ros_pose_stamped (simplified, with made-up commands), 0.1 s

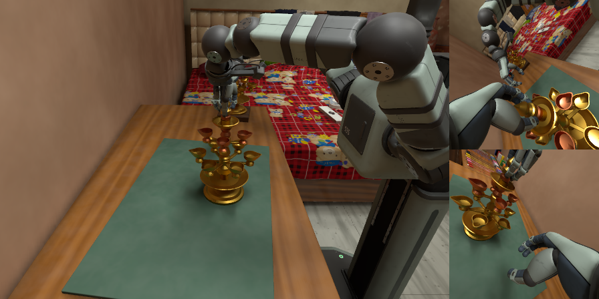R 482 -178 208, -9 12 -99, 84 55 -1, 35, tips 13 16 104, 20 63 105, 5 63 105, -8 34 55. L 492 17 276, 0 0 -100, 5 100 0, 19, tips 13 -21 104, 20 -54 105, 5 -51 106, -8 -35 48. Base. Camera 508 693 547, -2 -87 -50, -100 1 2
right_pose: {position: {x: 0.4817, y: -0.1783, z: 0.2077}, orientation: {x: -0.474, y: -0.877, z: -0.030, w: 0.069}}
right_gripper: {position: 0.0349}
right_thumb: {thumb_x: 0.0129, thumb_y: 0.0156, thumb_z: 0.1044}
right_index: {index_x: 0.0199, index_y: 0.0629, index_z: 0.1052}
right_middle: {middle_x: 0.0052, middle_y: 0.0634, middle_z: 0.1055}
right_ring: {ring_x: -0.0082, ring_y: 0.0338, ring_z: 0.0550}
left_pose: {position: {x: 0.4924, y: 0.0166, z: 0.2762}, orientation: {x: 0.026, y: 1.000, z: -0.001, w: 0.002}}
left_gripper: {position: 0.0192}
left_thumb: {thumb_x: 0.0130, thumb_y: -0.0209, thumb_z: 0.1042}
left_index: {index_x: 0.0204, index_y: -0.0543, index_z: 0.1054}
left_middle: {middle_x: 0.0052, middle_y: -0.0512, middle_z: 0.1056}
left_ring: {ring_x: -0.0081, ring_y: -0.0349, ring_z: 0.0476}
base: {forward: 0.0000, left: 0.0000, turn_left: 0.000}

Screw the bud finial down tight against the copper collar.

right_pose: {position: {x: 0.4816, y: -0.1784, z: 0.2077}, orientation: {x: -0.474, y: -0.877, z: -0.031, w: 0.069}}
right_gripper: {position: 0.0352}
right_thumb: {thumb_x: 0.0133, thumb_y: 0.0155, thumb_z: 0.1045}
right_index: {index_x: 0.0199, index_y: 0.0624, index_z: 0.1052}
right_middle: {middle_x: 0.0053, middle_y: 0.0633, middle_z: 0.1055}
right_ring: {ring_x: -0.0082, ring_y: 0.0338, ring_z: 0.0551}
left_pose: {position: {x: 0.4921, y: 0.0167, z: 0.2774}, orientation: {x: 0.246, y: 0.969, z: -0.001, w: 0.001}}
left_gripper: {position: 0.0042}
left_thumb: {thumb_x: 0.0131, thumb_y: -0.0357, thumb_z: 0.1002}
left_index: {index_x: 0.0193, index_y: -0.0453, index_z: 0.1023}
left_middle: {middle_x: 0.0051, middle_y: -0.0426, middle_z: 0.1015}
left_ring: {ring_x: -0.0081, ring_y: -0.0351, ring_z: 0.0474}
base: {forward: 0.0000, left: 0.0001, turn_left: 0.000}
